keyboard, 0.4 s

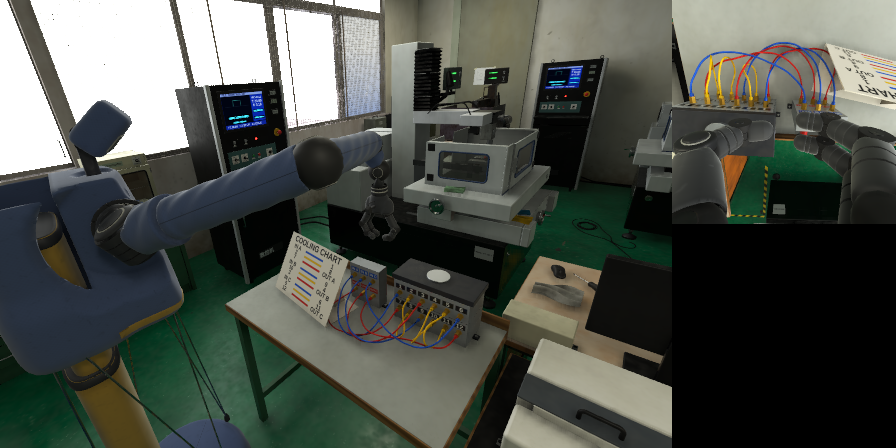R 129 551 1109, 0 100 0, -75 0 66, 25, tips 0 -24 159, 15 23 160, -15 23 160. Base. Camera 1787, -3 40 92, 100 7 0

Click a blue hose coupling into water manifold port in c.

esc
